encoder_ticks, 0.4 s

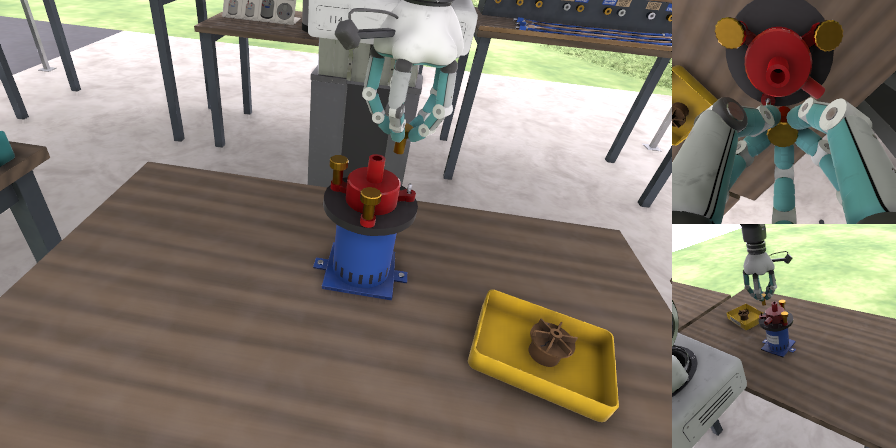R joints -14 20 115 0 45 -150, 516 112 249, -1 -1 -100, -96 27 1, 20, tips 0 -19 147, 17 -5 146, 10 14 147, -10 15 147, -18 -6 146. Torso joints 776. Base. Camera 1047 107 475, -79 -11 -60, -19 98 7
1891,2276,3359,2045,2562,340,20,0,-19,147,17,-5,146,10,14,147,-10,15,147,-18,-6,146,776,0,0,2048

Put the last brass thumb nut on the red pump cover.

1863,2333,3344,2052,2513,338,5,0,-1,137,-3,1,133,-4,-4,134,2,-7,132,4,2,132,776,0,0,2048
